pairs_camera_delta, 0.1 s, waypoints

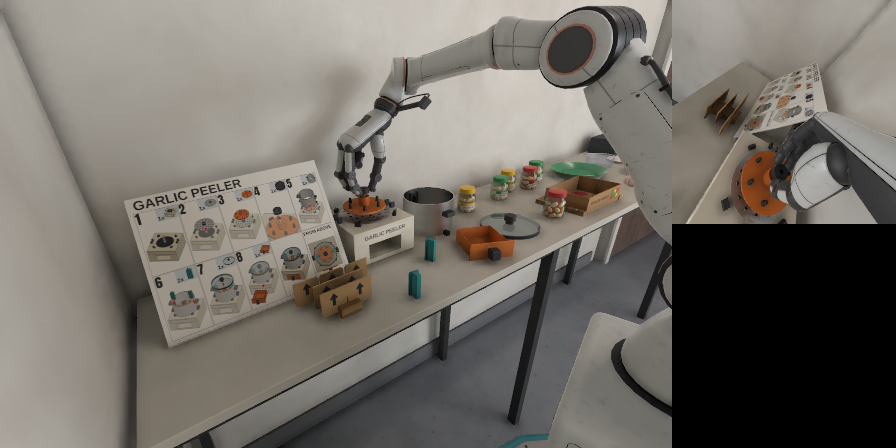R 74 -100 870, 8 90 43, -93 22 -29, 23, tips 21 44 177, 34 88 179, 9 89 178, -14 57 94, -30 56 84. Base. Camera 463, -8 -90 -42

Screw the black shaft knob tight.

position x=+0 y=+1 z=+0 rotation rx=+0.3 ry=+3.8 rz=+1.7 grip=-2 thumb thumb_x=+1 thumb_y=+3 thumb_z=-2 index index_x=+0 index_y=-2 index_z=-1 middle middle_x=+0 middle_y=-1 middle_z=+0 ring ring_x=+0 ring_y=+0 ring_z=+0 little little_x=-1 little_y=+1 little_z=-1 | base forward=+0 left=+0 turn_left=+0.0
